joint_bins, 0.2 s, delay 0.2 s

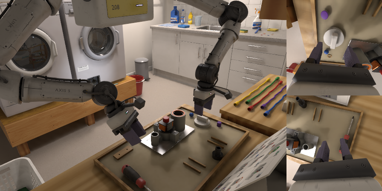R joints 11 57 -62 123 5 -49 -128, 348 -223 162, 55 25 -80, 42 -91 1, 34. L joints 63 37 -121 105 50 -55 -93, 349 182 93, 0 0 -100, -1 -100 0, 63. Torso joints 747. Base. Camera 761 -579 570, -65 62 -43, 70 71 -4

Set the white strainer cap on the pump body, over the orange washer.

128 128 128 128 128 128 128 91 128 128 128 127 128 128 128 170 128 128 128 128
